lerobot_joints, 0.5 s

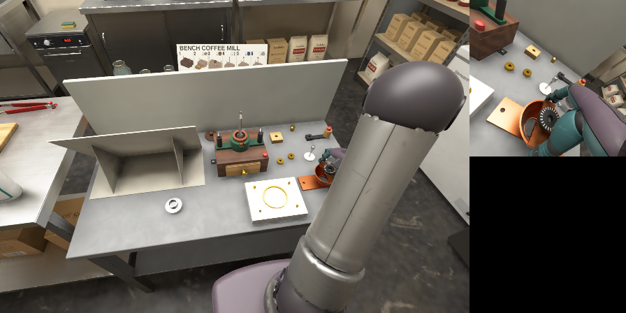R joints 37 34 -15 111 80 39 -113, 440 -270 827, 3 7 -100, 100 0 3, 94, tips 14 -8 124, 23 100 126, 6 102 126, -10 42 56, -22 42 51. Torso joints 601. Base. Head -9 50. Camera 18 140 1483, 63 -10 -77, -15 -99 0
{"j1.pos": 36.6, "j2.pos": 33.6, "j3.pos": -15.3, "j4.pos": 111.1, "j5.pos": 79.7, "j6.pos": 39.2, "j7.pos": -113.0, "grip.pos": 98, "thumb_x.pos": 14.4, "thumb_y.pos": -8.4, "thumb_z.pos": 123.8, "index_x.pos": 23.1, "index_y.pos": 99.5, "index_z.pos": 126.2, "middle_x.pos": 6.2, "middle_y.pos": 102.2, "middle_z.pos": 125.7, "ring_x.pos": -10.4, "ring_y.pos": 42.2, "ring_z.pos": 56.2, "little_x.pos": -22.0, "little_y.pos": 42.2, "little_z.pos": 51.4, "t1.pos": 601.3, "forward.pos": 0.0, "left.pos": 0.0, "turn_left.pos": 0.0, "pan.pos": -8.9, "tilt.pos": 50.0}

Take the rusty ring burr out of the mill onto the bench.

{"j1.pos": 27.3, "j2.pos": 22.5, "j3.pos": -18.3, "j4.pos": 107.8, "j5.pos": 58.8, "j6.pos": 47.5, "j7.pos": -88.9, "grip.pos": 100, "thumb_x.pos": 15.0, "thumb_y.pos": -12.0, "thumb_z.pos": 122.7, "index_x.pos": 24.1, "index_y.pos": 105.4, "index_z.pos": 124.3, "middle_x.pos": 6.2, "middle_y.pos": 106.2, "middle_z.pos": 125.0, "ring_x.pos": -10.4, "ring_y.pos": 40.2, "ring_z.pos": 62.2, "little_x.pos": -20.8, "little_y.pos": 38.8, "little_z.pos": 58.7, "t1.pos": 601.3, "forward.pos": 0.1, "left.pos": 0.0, "turn_left.pos": 0.0, "pan.pos": -8.9, "tilt.pos": 50.0}
